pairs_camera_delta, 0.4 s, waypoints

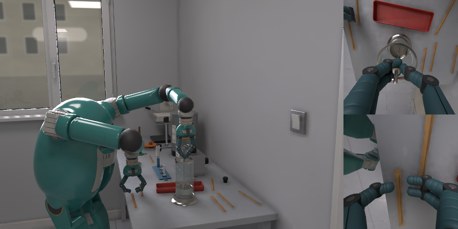R -191 386 1488, 2 99 15, 97 -6 23, 21, tips 0 -20 130, 12 18 130, -12 18 130. L 66 188 1397, 1 99 15, 97 -4 22, 0, tips 0 4 145, 12 -5 147, -12 -7 146. Base. Camera 614, -2 -99 -15

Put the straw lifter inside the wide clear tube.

R: position x=+0 y=+0 z=+0 grip=+1 thumb thumb_x=+0 thumb_y=+0 thumb_z=-1 index index_x=+0 index_y=+0 index_z=+0 middle middle_x=+0 middle_y=+0 middle_z=+0 | L: position x=+0 y=+24 z=+4 rotation rx=-0.1 ry=+0.0 rz=+0.0 grip=+3 thumb thumb_x=+0 thumb_y=+9 thumb_z=+0 index index_x=+0 index_y=-7 index_z=+0 middle middle_x=+0 middle_y=-7 middle_z=+0 | base forward=+0 left=+0 turn_left=+0.0
